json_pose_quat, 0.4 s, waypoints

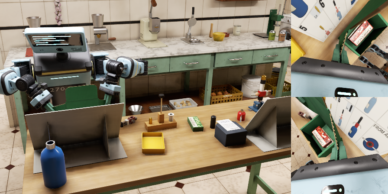R 601 -83 148, 35 59 -73, 87 -50 1, 2. L 610 171 158, 17 -30 -94, -88 -47 -1, 3. Base. Camera 2053 -88 826, -87 29 -39, 31 95 0
{"right": {"position": [0.601, -0.083, 0.148], "rotation": [0.182, -0.804, -0.467, -0.321], "gripper": 0.002}, "left": {"position": [0.610, 0.171, 0.158], "rotation": [0.087, 0.844, -0.506, 0.153], "gripper": 0.003}, "base": [0.000, 0.000, 0.000]}

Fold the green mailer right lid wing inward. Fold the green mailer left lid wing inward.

{"right": {"position": [0.575, -0.063, 0.145], "rotation": [0.111, -0.880, -0.288, -0.361], "gripper": 0.003}, "left": {"position": [0.593, 0.159, 0.157], "rotation": [0.047, 0.932, -0.310, 0.180]}}
